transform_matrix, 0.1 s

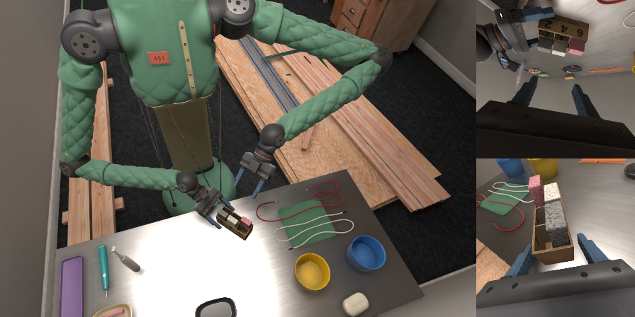R 571 55 24, 66 53 -53, 62 -78 0, 80. L 567 134 209, 47 -61 -64, 79 61 1, 66. Camera 980 -31 1063, -53 18 -83, 30 95 1
right matrix: 0.413 0.625 0.663 0.571 0.330 -0.781 0.530 0.055 0.849 0.000 -0.528 0.024; gripper: 0.080
left matrix: -0.387 0.791 0.474 0.567 0.507 0.612 -0.607 0.134 -0.770 0.005 -0.638 0.209; gripper: 0.066

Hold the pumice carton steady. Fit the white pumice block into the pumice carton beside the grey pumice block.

right matrix: 0.412 0.625 0.663 0.563 0.330 -0.781 0.530 0.048 0.849 0.000 -0.528 0.036
